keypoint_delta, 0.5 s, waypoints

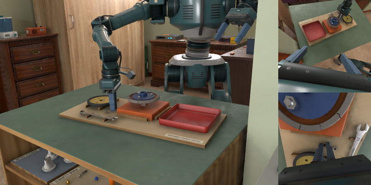R -115 370 1017, 1 100 0, -15 0 -99, 12. L 332 126 1067, -56 80 -22, -36 1 93, 110. Base. Camera 396, -1 30 96, 100 4 0

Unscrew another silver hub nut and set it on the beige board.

R500500500503501515498501486 B500500500
